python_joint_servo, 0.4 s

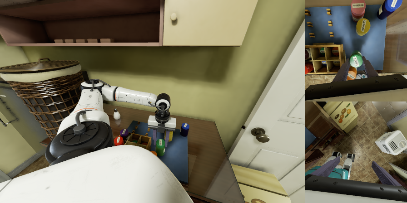R joints 151 52 -111 118 -45 99 -117, 304 -218 392, 0 0 -100, 0 -100 0, 128. L joints 87 94 -95 127 -95 83 -92, 307 409 111, -1 0 -100, 83 -56 -1, 49. Torso joints 361. Base. Head 65 29. Camera 109 83 581, 37 79 -48, 91 -42 0
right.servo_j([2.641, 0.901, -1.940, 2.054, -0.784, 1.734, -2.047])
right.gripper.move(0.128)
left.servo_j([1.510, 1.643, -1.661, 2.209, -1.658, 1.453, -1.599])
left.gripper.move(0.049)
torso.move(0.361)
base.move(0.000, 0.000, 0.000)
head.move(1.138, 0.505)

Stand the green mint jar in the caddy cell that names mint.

right.servo_j([2.643, 0.902, -1.939, 2.053, -0.782, 1.735, -2.047])
left.servo_j([1.644, 1.814, -1.536, 2.226, -1.520, 1.670, -1.569])
left.gripper.move(0.039)
head.move(1.135, 0.505)
